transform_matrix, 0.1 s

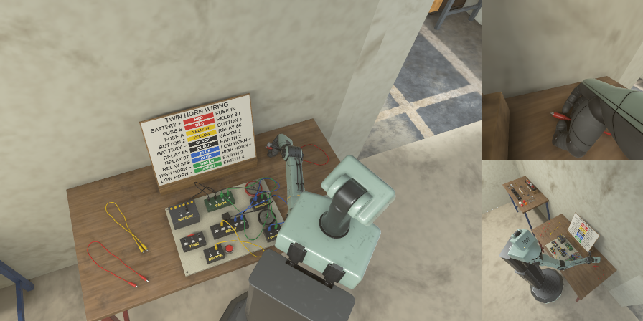R 658 418 -2, -7 47 -88, 99 15 0, 9, tips 22 37 128, 24 77 131, 8 52 89, -13 49 80. Base. Camera -411 11 1574, 49 26 -83, 51 -86 3
matrix: -0.131 0.989 -0.067 0.658 0.872 0.147 0.467 0.418 0.472 0.003 -0.882 -0.002; gripper: 0.009; thumb: 0.022 0.037 0.128; index: 0.024 0.077 0.131; middle: 0.008 0.052 0.089; ring: -0.013 0.049 0.080
base: 0.000 0.000 0.000

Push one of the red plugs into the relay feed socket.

matrix: -0.131 0.989 -0.068 0.658 0.873 0.147 0.465 0.418 0.470 0.002 -0.882 -0.005; gripper: 0.008; index: 0.024 0.075 0.131; ring: -0.013 0.049 0.079
